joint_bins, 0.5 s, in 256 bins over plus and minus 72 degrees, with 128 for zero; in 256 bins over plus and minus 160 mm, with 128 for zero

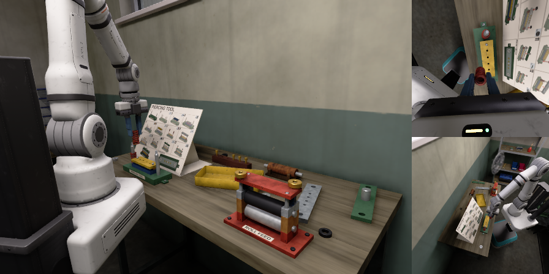R joints -3 2 135 0 42 -50, 390 19 185, 0 0 -100, 79 -61 0, 26. Torso joints 540. Base. Camera -494 -453 402, 95 20 -25, 20 -98 -5

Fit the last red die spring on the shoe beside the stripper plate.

154 126 133 129 125 121 0 128 128 128 128
